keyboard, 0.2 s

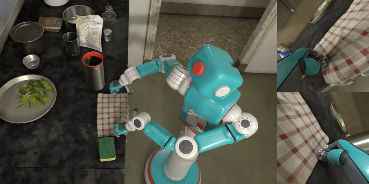R -50 989 714, -2 100 5, -100 -1 -9, 0, tips 9 41 78, 13 31 82, 3 28 80, -9 33 81, -19 34 73. L -17 995 516, -7 99 15, 99 5 9, 0, tips 10 -35 78, 15 -34 81, 2 -37 81, -8 -32 80, -19 -34 72. Camera 1004, 5 80 59, 100 -7 0

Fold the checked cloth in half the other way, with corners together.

R> d9 r6 k1 e1 j1 z30 thumb -1 -22 1 index 0 16 0 middle 0 8 0 ring 0 12 -1 little 3 13 -2
